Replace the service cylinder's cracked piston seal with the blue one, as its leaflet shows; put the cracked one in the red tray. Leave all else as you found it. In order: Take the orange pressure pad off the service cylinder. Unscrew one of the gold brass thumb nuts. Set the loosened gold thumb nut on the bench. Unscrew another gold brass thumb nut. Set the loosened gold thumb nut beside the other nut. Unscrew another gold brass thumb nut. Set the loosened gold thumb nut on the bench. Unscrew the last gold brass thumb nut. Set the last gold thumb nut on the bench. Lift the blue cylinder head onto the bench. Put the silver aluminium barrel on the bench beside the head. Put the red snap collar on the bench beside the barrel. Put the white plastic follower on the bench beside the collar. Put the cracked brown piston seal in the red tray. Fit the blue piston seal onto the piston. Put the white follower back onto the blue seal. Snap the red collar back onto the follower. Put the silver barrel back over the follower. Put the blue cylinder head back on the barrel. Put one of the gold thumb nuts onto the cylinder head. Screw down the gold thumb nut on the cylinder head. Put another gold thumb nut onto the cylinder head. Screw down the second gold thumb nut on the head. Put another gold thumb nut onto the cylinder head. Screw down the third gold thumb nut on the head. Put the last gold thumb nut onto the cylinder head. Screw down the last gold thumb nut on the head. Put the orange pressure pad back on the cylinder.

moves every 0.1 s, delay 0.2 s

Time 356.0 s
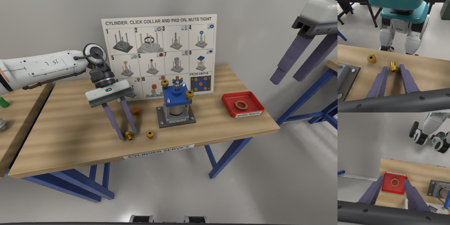C551 R580561325500600500402500481062e620510263 L465605307534575443414500449036e396542287 E500550

L500503500500500501464
hold
hold
hold
hold
hold
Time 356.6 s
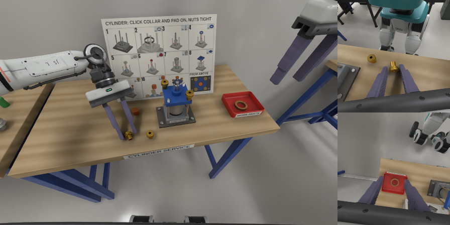C551 R580561325500600500402500481062e620510263 L465605307534575443414500449027e396542288 E500550

hold
hold
L499497499
L499491499
L500486500
L500485501501500500500
